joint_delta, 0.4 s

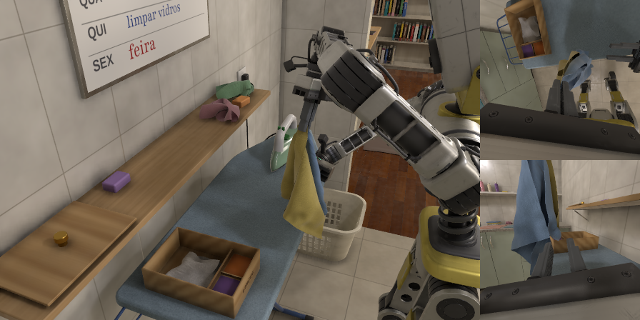R joints 31 54 -65 104 5 36 -147, 406 -62 1018, 28 95 16, 93 -31 21, 25. L joints 131 12 -101 94 117 -102 48, 387 47 1231, 16 30 -94, -45 -83 -34, 2. Torso joints 484. Base. Camera 236 941 1653, 30 -81 -50, -94 -33 -2

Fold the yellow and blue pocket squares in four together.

R469457537484441495379500 L500500500500500500500501
